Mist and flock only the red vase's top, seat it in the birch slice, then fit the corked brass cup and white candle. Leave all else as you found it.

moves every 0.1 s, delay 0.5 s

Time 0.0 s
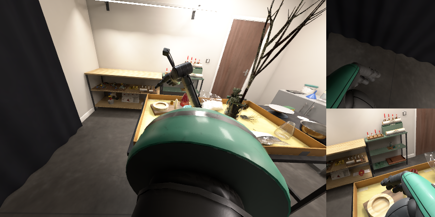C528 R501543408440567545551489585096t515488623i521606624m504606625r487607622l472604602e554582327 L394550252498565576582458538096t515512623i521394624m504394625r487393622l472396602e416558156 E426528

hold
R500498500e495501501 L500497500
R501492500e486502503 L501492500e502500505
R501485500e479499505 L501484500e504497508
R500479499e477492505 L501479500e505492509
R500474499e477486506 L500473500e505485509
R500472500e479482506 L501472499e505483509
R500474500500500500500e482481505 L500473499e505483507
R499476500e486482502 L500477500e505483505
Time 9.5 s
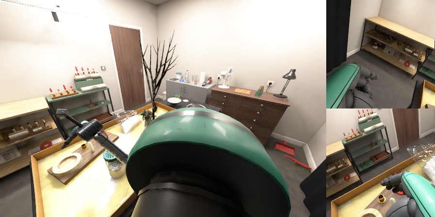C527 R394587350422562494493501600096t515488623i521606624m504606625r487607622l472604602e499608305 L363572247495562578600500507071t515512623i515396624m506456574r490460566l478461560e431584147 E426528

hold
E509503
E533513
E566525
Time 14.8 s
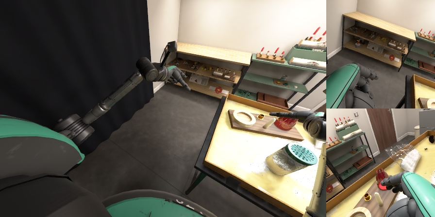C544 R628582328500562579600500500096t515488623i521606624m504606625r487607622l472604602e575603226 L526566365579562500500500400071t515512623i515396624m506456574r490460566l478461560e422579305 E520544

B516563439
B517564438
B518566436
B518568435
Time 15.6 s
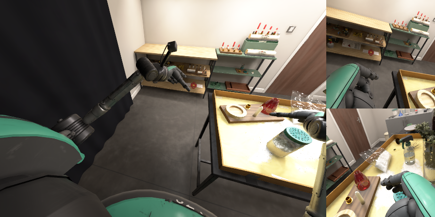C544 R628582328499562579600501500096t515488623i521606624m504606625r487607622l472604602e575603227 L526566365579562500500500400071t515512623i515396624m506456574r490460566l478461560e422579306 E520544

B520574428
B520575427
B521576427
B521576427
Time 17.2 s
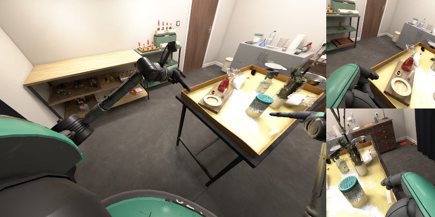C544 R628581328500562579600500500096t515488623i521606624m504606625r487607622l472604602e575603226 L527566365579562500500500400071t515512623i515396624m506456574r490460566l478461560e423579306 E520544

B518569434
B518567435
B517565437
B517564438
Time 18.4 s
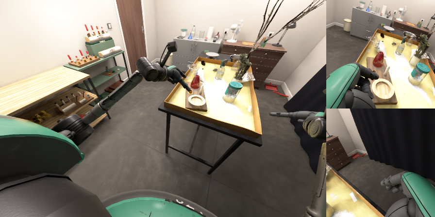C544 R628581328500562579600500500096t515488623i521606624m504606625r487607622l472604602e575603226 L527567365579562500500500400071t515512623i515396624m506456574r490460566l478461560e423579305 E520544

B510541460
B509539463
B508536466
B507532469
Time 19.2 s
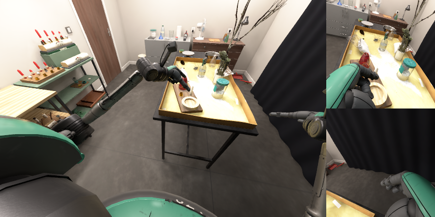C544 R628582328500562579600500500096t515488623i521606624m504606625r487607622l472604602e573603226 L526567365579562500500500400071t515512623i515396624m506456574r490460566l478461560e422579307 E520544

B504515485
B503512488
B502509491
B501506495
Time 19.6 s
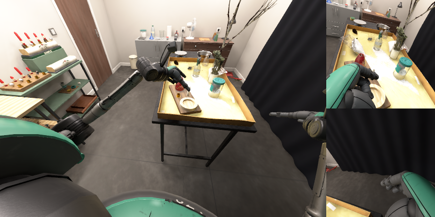C544 R628582328500562579600500500096t515488623i521606624m504606625r487607622l472604602e575603226 L526567365579562500500500400071t515512623i515396624m506456574r490460566l478461560e422579305 E520544

hold
hold
hold
hold
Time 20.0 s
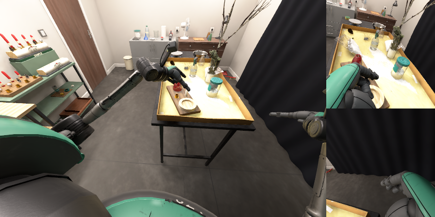C544 R628581328500562579600500500096t515488623i521606624m504606625r487607622l472604602e575603226 L527567365579562500500500400071t515512623i515396624m506456574r490460566l478461560e423579305 E520544

hold
hold
hold
B500503498
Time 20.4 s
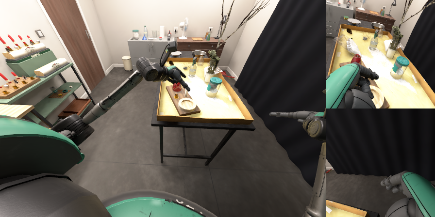C544 R628582328500562579600500500096t515488623i521606624m504606625r487607622l472604602e575603226 L526567365579562500500500400071t515512623i515396624m506456574r490460566l478461560e422579305 E520544

B501506495
B501511490
B502515487
B503520483
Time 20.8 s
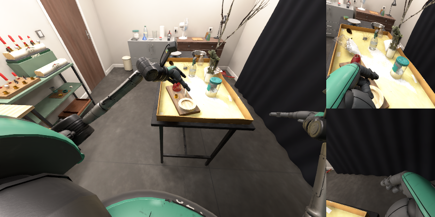C544 R628582328500562579600500500096t515488623i521606624m504606625r487607622l472604602e575603226 L526567365579562500500500400071t515512623i515396624m506456574r490460566l478461560e422579305 E520544

B504523480
B504527476
B504531473
B505536470
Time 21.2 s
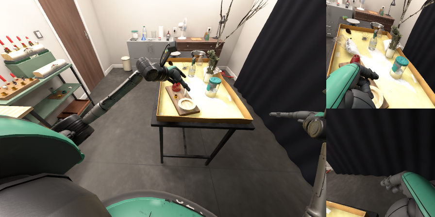C544 R627582328499562579600501500096t515488623i521606624m504606625r487607622l472604602e574603226 L526566365578562500500500400071t515512623i515396624m506456574r490460566l478461560e422579306 E520544

B506539467
B506542464
B507546460
B508549457
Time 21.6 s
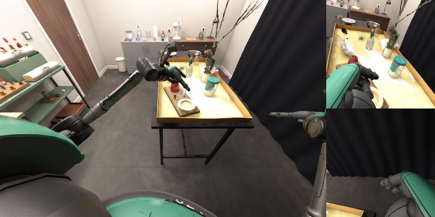C544 R628582328499562579600501500096t515488623i521606624m504606625r487607622l472604602e573603226 L526567365579562500500500400071t515512623i515396624m506456574r490460566l478461560e421579307 E520544

B509552455
B509555453
B509558450
B510560448
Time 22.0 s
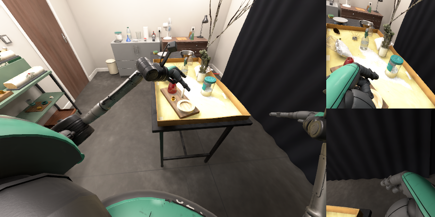C544 R628582328500562579600500500096t515488623i521606624m504606625r487607622l472604602e575603226 L526566365579562500500500400071t515512623i515396624m506456574r490460566l478461560e422579305 E520544

B511562446
B511565444
B511567442
B512568441
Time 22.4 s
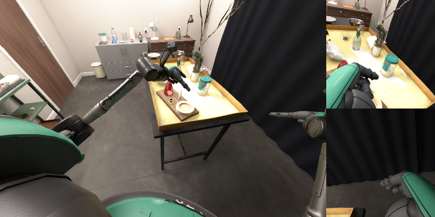C544 R628582328499562579600501500096t515488623i521606624m504606625r487607622l472604602e575603226 L526566365579562500500500400071t515512623i515396624m506456574r490460566l478461560e422579305 E520544

B512569440
B512570439
B512571439
B513572438
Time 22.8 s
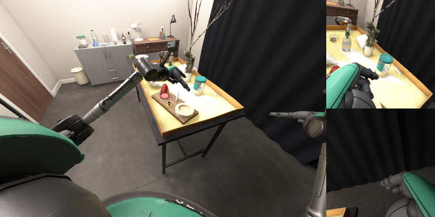C544 R628582328500562579600500500096t515488623i521606624m504606625r487607622l472604602e575603227 L526566365579562500500500400071t515512623i515396624m506456574r490460566l478461560e422579306 E520544

B513572438
B513572437
B513572437
B513572437
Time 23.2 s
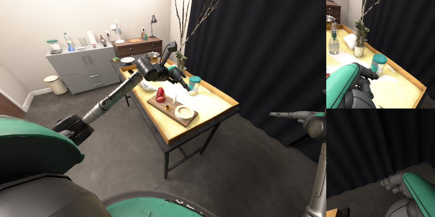C544 R628582328500562579600500500096t515488623i521606624m504606625r487607622l472604602e575603226 L526566365579562500500500400071t515512623i515396624m506456574r490460566l478461560e422579305 E520544

B513572438
B512570440
B512569441
B512567442
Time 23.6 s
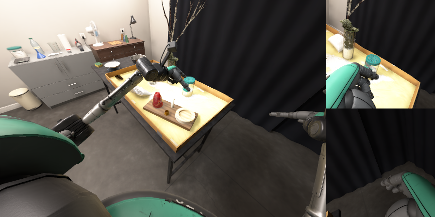C544 R628581328500562579600500500096t515488623i521606624m504606625r487607622l472604602e575603226 L527566365579562500500500400071t515512623i515396624m506456574r490460566l478461560e423579305 E520544

B512567442
B511564444
B510562446
B510560448
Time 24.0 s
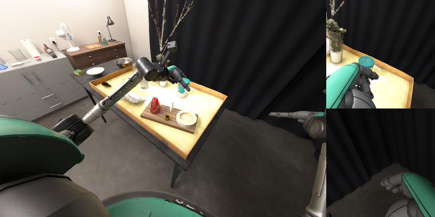C544 R628581328500562579600500500096t515488623i521606624m504606625r487607622l472604602e575603226 L526566365579562500500500400071t515512623i515396624m506456574r490460566l478461560e422579305 E520544

B509558450
B509555453
B508551456
B508549458
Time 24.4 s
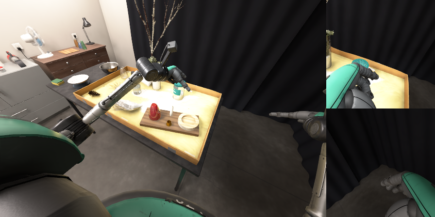C544 R628582328500562579600500500096t515488623i521606624m504606625r487607622l472604602e575603226 L526567365579562500500500400071t515512623i515396624m506456574r490460566l478461560e422579305 E520544

B507545460
B507542463
B506538467
B505535470
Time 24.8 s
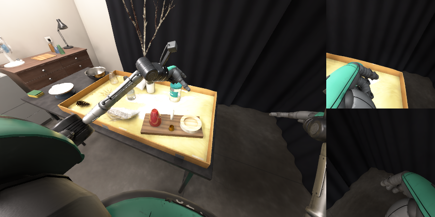C544 R628581328500562579600500500096t515488623i521606624m504606625r487607622l472604602e575603226 L527567365579562500500500400071t515512623i515396624m506456574r490460566l478461560e423579305 E520544

B504531474
B504527477
B503523480
B502519483
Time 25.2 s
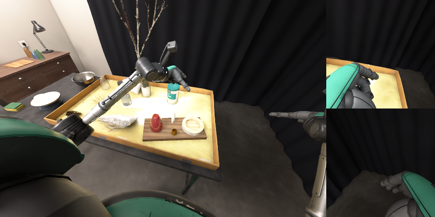C544 R628581328500562579600500500096t515488623i521606624m504606625r487607622l472604602e575603226 L527567365579562500500500400071t515512623i515396624m506456574r490460566l478461560e423579305 E520544

B502515487
B502510492
B501506495
hold
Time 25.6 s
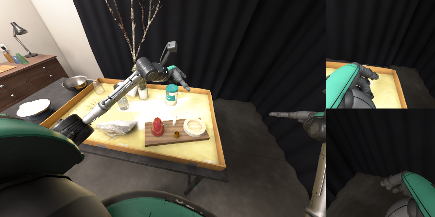C544 R628581328500562579600500500096t515488623i521606624m504606625r487607622l472604602e575603226 L527567365579562500500500400071t515512623i515396624m506456574r490460566l478461560e423579305 E520544

hold
hold
hold
hold
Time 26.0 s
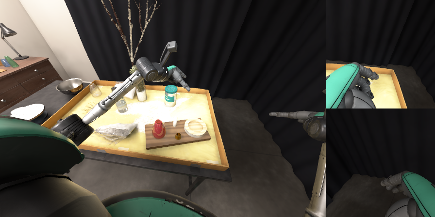C544 R628581328500562579600500500096t515488623i521606624m504606625r487607622l472604602e575603226 L527567365579562500500500400071t515512623i515396624m506456574r490460566l478461560e423579305 E520544

hold
R490502506499498500500
R480505512498495499500
R467509519497491499500
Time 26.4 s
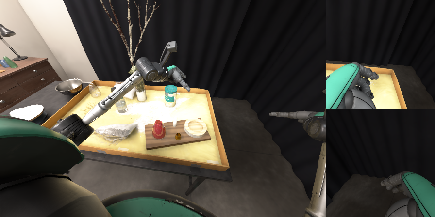C544 R628582328500562579600500500096t515488623i521606624m504606625r487607622l472604602e575603226 L526567365579562500500500400071t515512623i515396624m506456574r490460566l478461560e422579305 E520544

R459512524496489499500e497500505
R452514526496488499500e501499504
R450514524496487499500e506498501
R449516518497486499500e502500498
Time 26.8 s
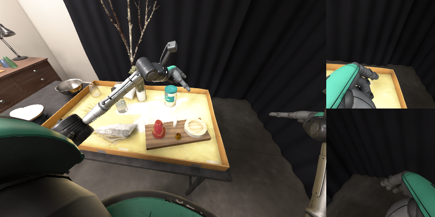C544 R627582328499562578600500501096t515488623i521606624m504606625r487607622l472604602e575603226 L526567365579562500500500400071t515512623i515396624m506456574r490460566l478461560e422579305 E520544

R448518511498486500500e496502494
R447520503499486500500
R446519498500486501500
R447520493500486501500
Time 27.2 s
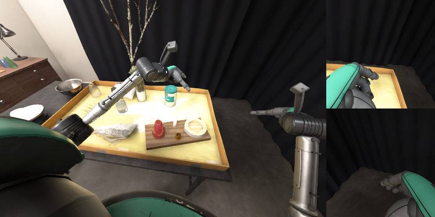C544 R611587337490566574599499514096t515488623i521606624m504606625r487607622l472604602e573603228 L526567365579562500500500400071t515512623i515396624m506456574r490460566l478461560e422579305 E520544

R447520491501486501500
R447521491501487501500e492504479
R447521491501487501500
R448521491501486501500
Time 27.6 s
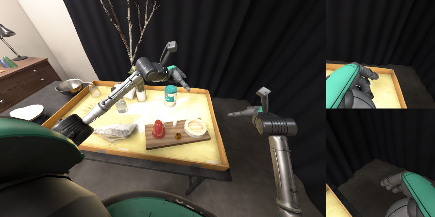C544 R589594342477569569594499533096t515488623i521606624m504606625r487607622l472604602e572604226 L526567365579562500500500400071t515512623i515396624m506456574r490460566l478461560e422579305 E520544

R448521491501486502500
R448521491501486502500
R447520491501487501500
R447520491501487501500e495500492
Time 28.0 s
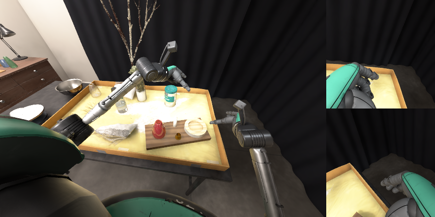C544 R565603339462568563586500552096t515488623i521606624m504606625r487607622l472604602e567606216 L526567365579562500500500400071t515512623i515396624m506456574r490460566l478461560e422579305 E520544

R448521491501487501500
R451520492501487501500
R454518493501488501500e500500501
R465513494501491501500e505500504
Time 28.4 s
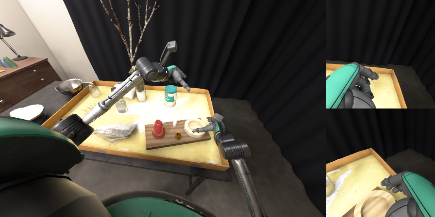C544 R546611336451566557576500565096t515488623i521606624m504606625r487607622l472604602e564606212 L526566365579562500500500400071t515512623i515396624m506456574r490460566l478461560e422579305 E520544

R477509496500494501500e509499505
R489505498e507499504
R496501499500498500500e504499503
hold
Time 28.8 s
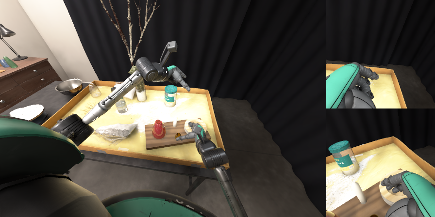C544 R525619332441565548563500578096t515488623i521606624m504606625r487607622l472604602e561607209 L526567365579562500500500400071t515512623i515396624m506456574r490460566l478461560e422579305 E520544

hold
hold
hold
R491501507e498501510
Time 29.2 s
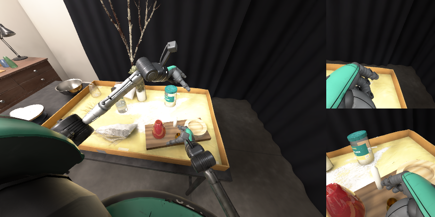C544 R514623330436564542555500583096t515488623i521606624m504606625r487607622l472604602e563606211 L526567365579562500500500400071t515512623i515396624m506456574r490460566l478461560e422579305 E520544

R480503514e496501521
R470504521e493500531
R466505523e487500532
R468506521500501500500e481500527
R473507516
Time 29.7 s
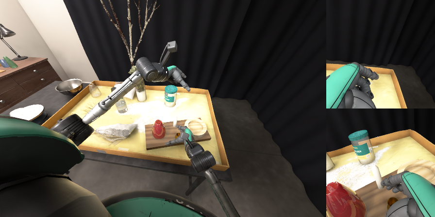C544 R513623330436564542555500584096t515488623i521606624m504606625r487607622l472604602e564606211 L526567365579562500500500400071t515512623i515396624m506456574r490460566l478461560e422579305 E520544

R480505513
R484505510
R491503506
hold
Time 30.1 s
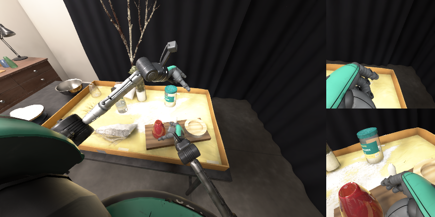C544 R501626338436564542555500584096t515488623i521606624m504606625r487607622l472604602e561607221 L526567365579562500500500400071t515512623i515396624m506456574r490460566l478461560e422579305 E520544

R500500500
Rt500502501i500498501m500497500r500497500l500498501
Rt500505501i500495501m500495500r500495500l500497502
Rt500504501m500495500r500495500
